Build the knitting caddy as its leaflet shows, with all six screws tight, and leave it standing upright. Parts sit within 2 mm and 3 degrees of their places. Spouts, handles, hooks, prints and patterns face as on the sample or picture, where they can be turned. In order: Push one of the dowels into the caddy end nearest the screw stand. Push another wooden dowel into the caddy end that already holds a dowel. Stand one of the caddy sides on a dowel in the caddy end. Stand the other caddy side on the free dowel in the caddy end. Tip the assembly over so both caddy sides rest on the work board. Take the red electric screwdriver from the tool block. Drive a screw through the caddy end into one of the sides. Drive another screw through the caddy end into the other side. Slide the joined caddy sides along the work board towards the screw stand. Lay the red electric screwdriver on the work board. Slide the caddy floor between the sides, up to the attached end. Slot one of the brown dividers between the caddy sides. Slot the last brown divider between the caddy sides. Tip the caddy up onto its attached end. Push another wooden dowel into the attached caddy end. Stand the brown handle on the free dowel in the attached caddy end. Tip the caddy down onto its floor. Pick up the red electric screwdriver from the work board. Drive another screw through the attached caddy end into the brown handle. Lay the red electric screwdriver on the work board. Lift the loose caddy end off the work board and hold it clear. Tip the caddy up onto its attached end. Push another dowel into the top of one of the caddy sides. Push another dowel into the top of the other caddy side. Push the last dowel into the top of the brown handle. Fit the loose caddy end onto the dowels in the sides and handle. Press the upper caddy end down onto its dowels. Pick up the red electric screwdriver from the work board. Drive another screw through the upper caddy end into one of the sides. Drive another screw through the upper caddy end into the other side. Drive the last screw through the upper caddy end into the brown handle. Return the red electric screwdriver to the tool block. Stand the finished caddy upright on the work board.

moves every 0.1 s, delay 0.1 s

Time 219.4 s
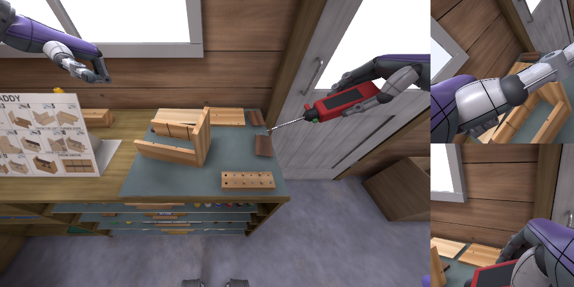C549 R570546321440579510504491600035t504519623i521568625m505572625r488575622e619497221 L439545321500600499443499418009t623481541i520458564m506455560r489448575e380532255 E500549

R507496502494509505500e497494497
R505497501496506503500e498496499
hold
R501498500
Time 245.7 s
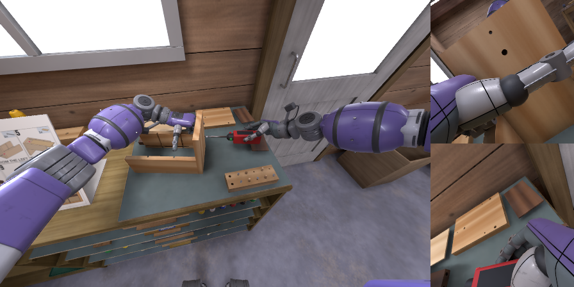C549 R530606352411545491511540591035t503520623i521567624m505572625r488577622e605537281 L481611352542591499409542501010t623481541i521456559m506455559r489448575e419569287 E500549

R491500499 Li500500501
Li500500501
Li500500501
Li500500501
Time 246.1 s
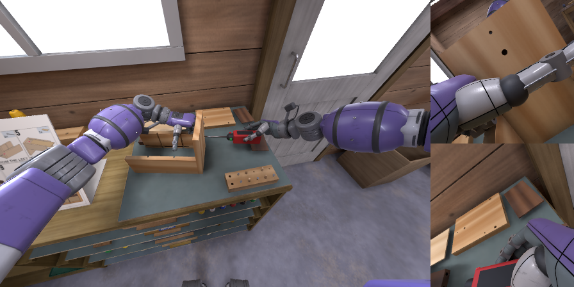C549 R530606352411545491511540591035t503520623i521567624m505572625r488577622e605537282 L481611352542591499409542501010t623481541i521456559m506455559r489448575e419569287 E500549

R490500499 Li500500501
Li500500501
Li500500501
Rt516538488r500494499 Li500500501
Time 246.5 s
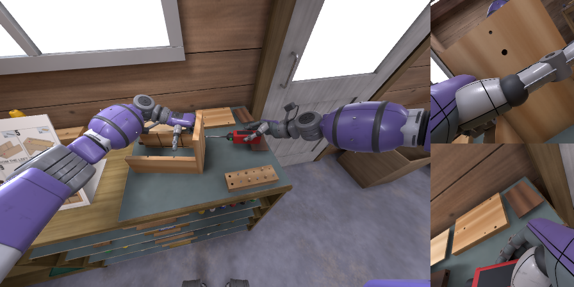C549 R529606353411545491511540591035t503520623i521567624m505572625r488577622e605536282 L481611352542591499409542501010t623481541i521456559m506455559r489448575e419569287 E500549

Li500500501
Li500500501
Li500500501
Li500500501
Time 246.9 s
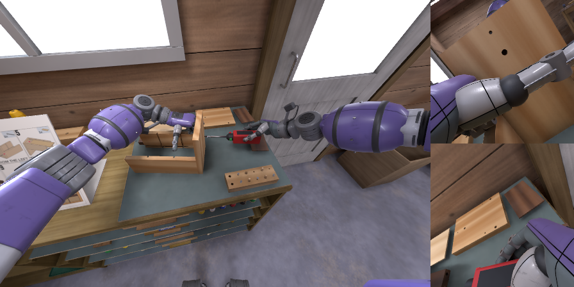C549 R529606353411545491511540591035t503520623i521567624m505572625r488577622e605536282 L481611352542591499409542501010t623481541i521456559m506455559r489448575e419569287 E500549

R491501499 Li500500501
Li500500501
Li500500501
Rt517538488 Li500500501
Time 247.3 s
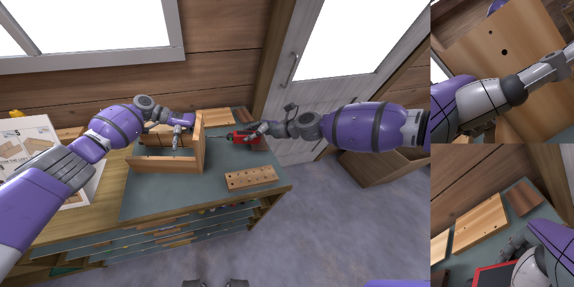C549 R529606353411545491511540591035t503520623i521567624m505572625r488577622e604537282 L481611352542591499409542501010t623481541i521456559m506455559r489448575e419569287 E500549

Li500500501
Li500500501
Li500500501
Li500500501
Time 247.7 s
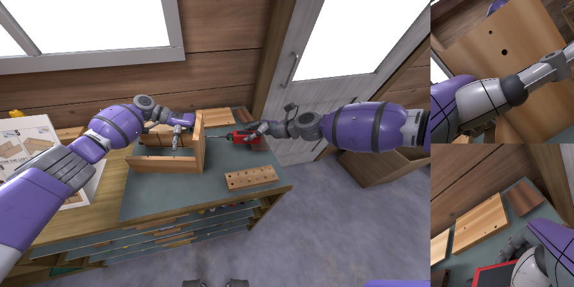C549 R529606352411545491511540591035t503520623i521567624m505572625r488577622e604537282 L481611352542591499409542501010t623481541i521456559m506455559r489448575e419569287 E500549

Li500500501
Li500500501
Li500500501
Li500500501
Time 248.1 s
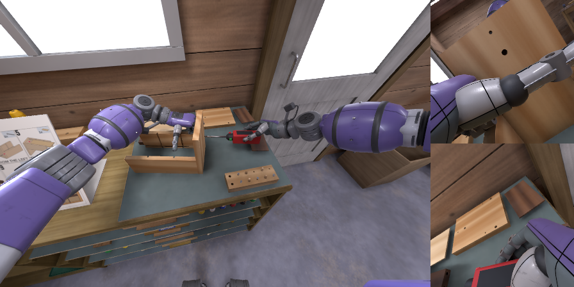C549 R529606352411545491511540591035t503520623i521567624m505572625r488577622e604537282 L481611352542591499409542501010t623481541i521456559m506455559r489448575e419569287 E500549

Li500500501
Li500500501
Li500500501
Rt518538487 Li500500501
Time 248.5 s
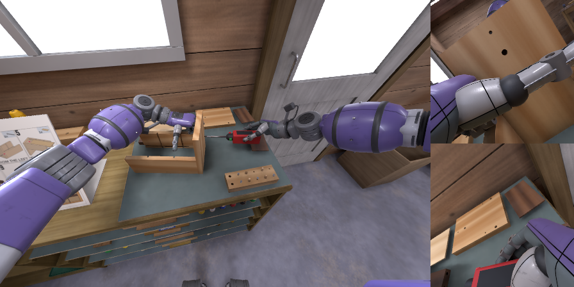C549 R529606352411545491511540591035t503520623i521567624m505572625r488577622e604537282 L481611352542591499409542501010t623481541i521456559m506455559r489448575e420569287 E500549

Li500500501
R492500499 Li500500501
Li500500501
R493500499 Li500500501
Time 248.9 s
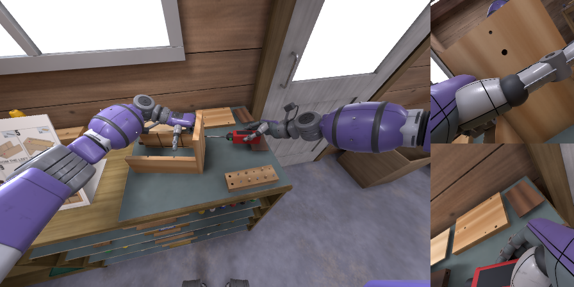C549 R529606352411545491511540591035t504520623i521568624m505572625r488576622e605537282 L481611352542591499409542501010t623481541i521456559m506455559r489448575e419569287 E500549

R494501499 Li500500501
Li500500501
Li500500501
Li500500501
Li500500501
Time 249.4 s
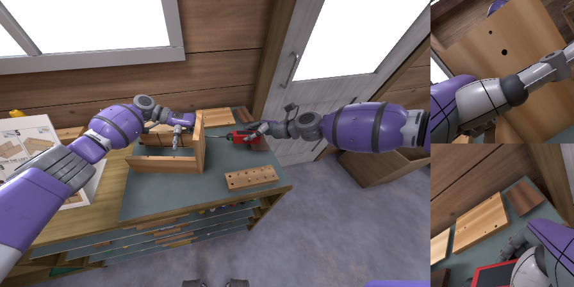C549 R529606352411545490511541591035t505520623i522568624m505572625r488576622e605537281 L482611352542591499409542501010t623481541i521456559m506455559r489448575e420569287 E500549

Li500500501
Li500500501
Rt515538488 Li500500501
Li500500501
Li500500501
R493500500499500501500 Li500500501
Li500500501
R492501499 Li500500501
R492501499 Li500500501
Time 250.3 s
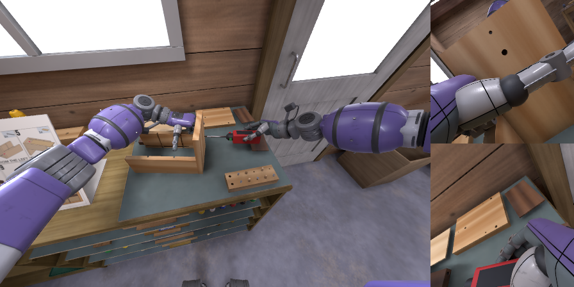C549 R529606352411545491511540591035t505520623i522568624m505572625r488576622e605537281 L481611352542591499409542501010t623481541i521456559m506455559r489448575e420569287 E500549

Li500500501
Li500500501
Li500500501
Li500500501
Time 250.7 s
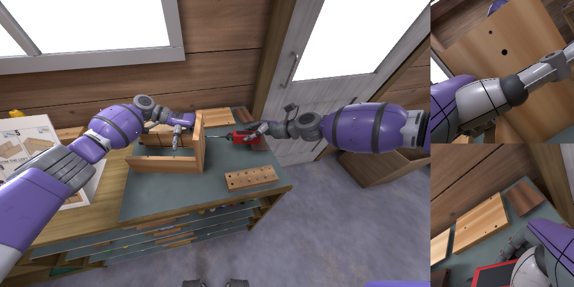C549 R529606352411545491511540591035t505520623i522568624m505572625r488576622e605537281 L481611352542591499409542501010t623481541i521456559m506455559r489448575e419569287 E500549

Rt514538488r501494499 Li500500501
Li500500501
Li500500501
Li500500501
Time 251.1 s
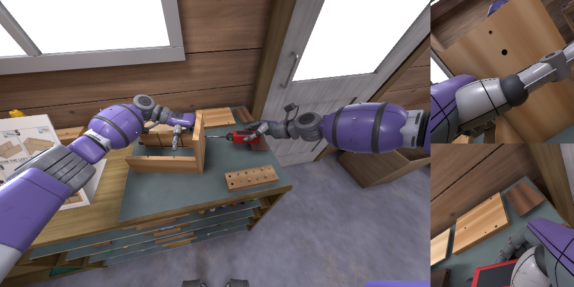C549 R529606352411545491511540591035t504520623i522568624m505572625r488576622e605537281 L481611352542591499409542501010t623481541i521456559m506455559r489448575e420569287 E500549

Li500500501
Li500500501
Li500500501
Li500500501
Li500500501
Li500500501
Li500500501
R493500499 Li500500501
Li500500501
Li500500501
R493501500 Li500500501
Li500500501
Li500500501
R492500499 Li500500501
Li500500501
Li500500501
Li500500501
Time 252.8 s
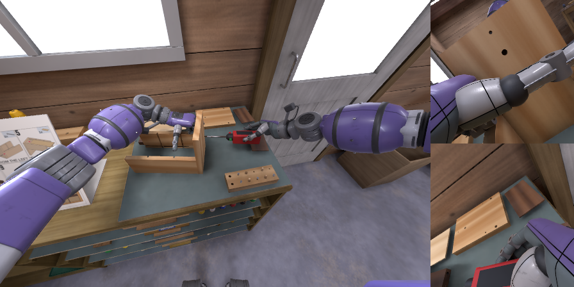C549 R529606352411545491511540591035t504520623i522568624m505572625r488576622e605537281 L481611352542591499409542501010t623481541i521456559m506455559r489448575e420569287 E500549

Li500500501
Rt516538488i498481494 Li500500501
Li500500501
Li500500501
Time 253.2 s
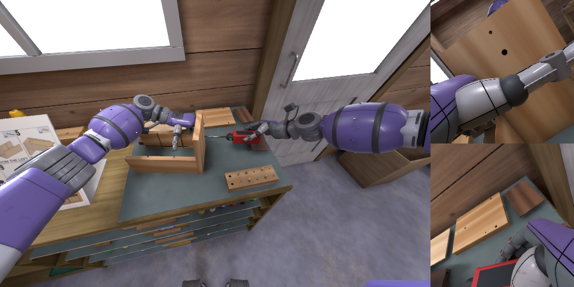C549 R529606352411545491511540591035t504520623i521568624m505572625r488576622e605537281 L481611352542591499409542501010t623481541i521456559m506455559r489448575e420569287 E500549

Li500500501
Li500500501
Li500500501
Li500500501
Li500500501
Li500500501
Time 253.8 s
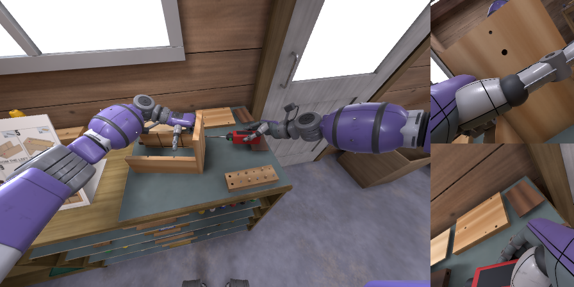C549 R529606352411545491511540591035t504520623i520568624m505572625r488576622e605537281 L481611352542591499409542501010t623481541i521456559m506455559r489448575e420569287 E500549

R493501500 Li500500501
Li500500501
Li500500501
Li500500501
Li500500501
Li500500501
Li500500501
R492500499 Li500500501
Li500500501
Li500500501
Li500500501
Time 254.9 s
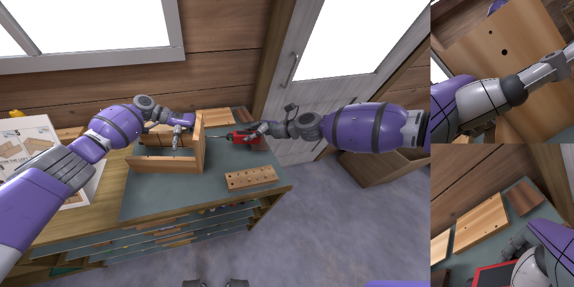C549 R529606352411545491511540591035t504520623i520568624m505572625r488576622e605537281 L481611352542591499409542501010t623481541i521456559m506455559r489448575e419569287 E500549

R492501500 Li500500501
Li500500501
Li500500501
Li500500501
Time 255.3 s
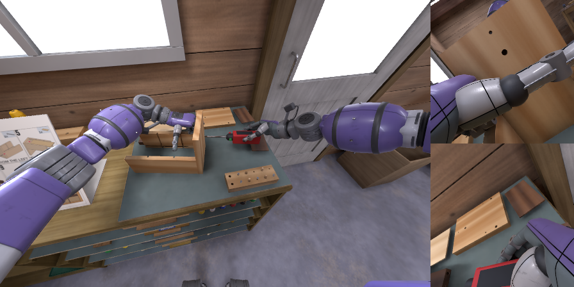C549 R529606352411545491511540591035t504520623i520568624m505572625r488576622e605537281 L481611352542591499409542501010t623481541i521456559m506455559r489448575e419569287 E500549

Li500500501
Li500500501
Li500500501
Li500500501
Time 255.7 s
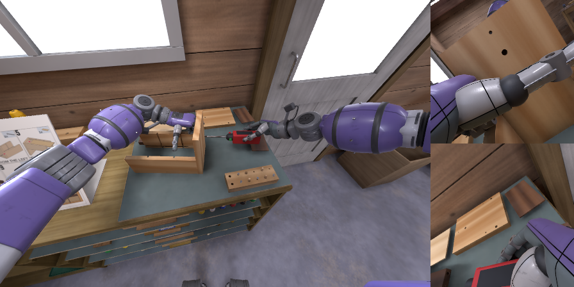C549 R529606352411545491511540591035t504520623i520568624m505572625r488576622e605537281 L481611352542591499409542501010t623481541i521456559m506455559r489448575e420569287 E500549

Li500500501
Li500500501
Li500500501
Li500500501
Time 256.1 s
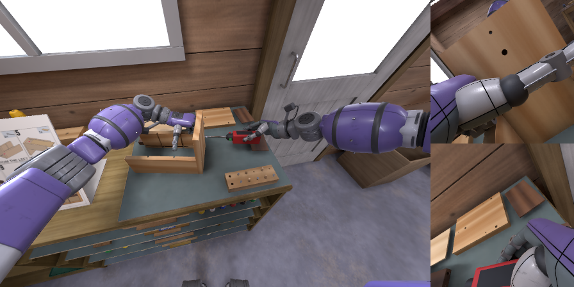C549 R529606352411545491511540591035t504520623i520568624m505572625r488576622e605537281 L481611352542591499409542501010t623481541i521456559m506455559r489448575e420569287 E500549

Li500500501
Li500500501
Rt515538488i500481494r500494499 Li500500501
Li500500501
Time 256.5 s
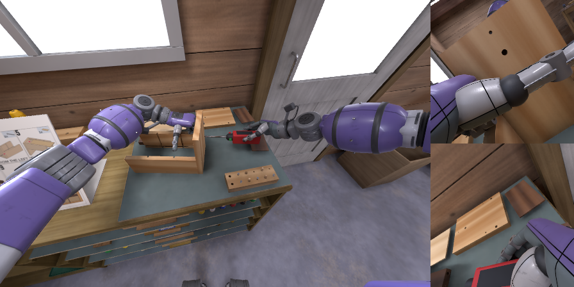C549 R529606352411545491511540591035t504520623i520568624m505572625r488576622e605537281 L481611352542591499409542501010t623481541i521456559m506455559r489448575e420569287 E500549

Li500500501
Li500500501
Li500500501
Li500500501
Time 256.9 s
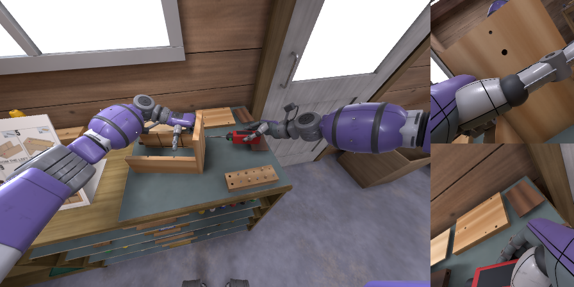C549 R529606352411545491511540591035t504520623i520568624m505572625r488576622e605537281 L481611352542591499409542501010t623481541i521456559m506455559r489448575e419569287 E500549

Li500500501
Li500500501
Li500500501
Li500500501
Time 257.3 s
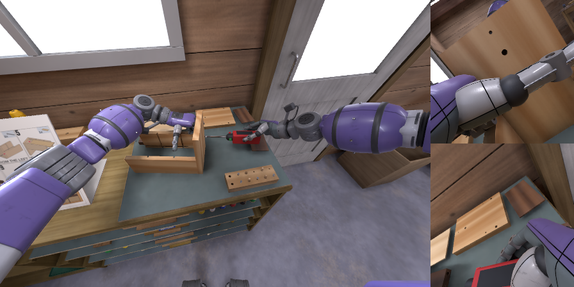C549 R529606352411545491511540591035t504520623i520568624m505572625r488576622e605537281 L481611352542591499409542501010t623481541i521456559m506455559r489448575e419569287 E500549

Li500500501
Li500500501
Li500500501
Li500500501
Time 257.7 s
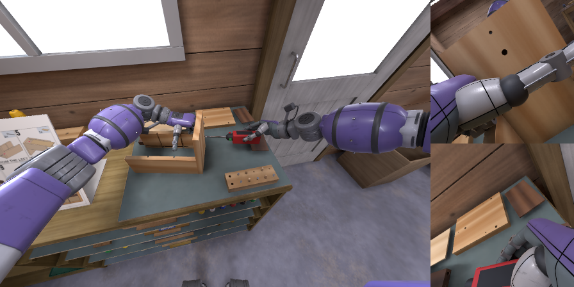C549 R529606352411545491511540591035t504520623i520568624m505572625r488576622e605537281 L481611352542591499409542501010t623481541i521456559m506455559r489448575e419569287 E500549

R493500499 Li500500501
Li500500501
R493501499 Li500500501
Li500500501
Li500500501
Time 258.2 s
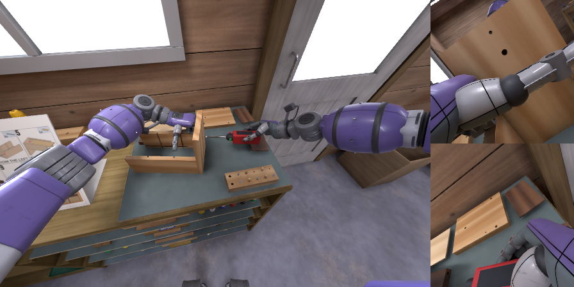C549 R529606352411545491511540591035t504520623i520568624m505572625r488576622e605537281 L481611352542591499409542501010t623481541i521456559m506455559r489448575e420569287 E500549

Li500500501
Li500500501
Li500500501
Li500500501
R492500499 Li500500501
Li500500501
Li500500501
Li500500501
Li500500501
Li500500501
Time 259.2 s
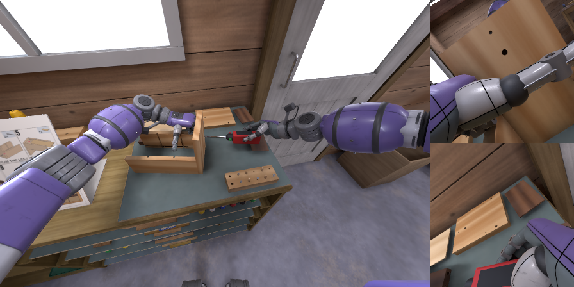C549 R529606352411545491511540591035t504520623i520568624m505572625r488576622e605537281 L481611352542591499409542501010t623481541i521456559m506455559r489448575e419569287 E500549

Li500500501
Li500500501
Li500500501
Li500500501
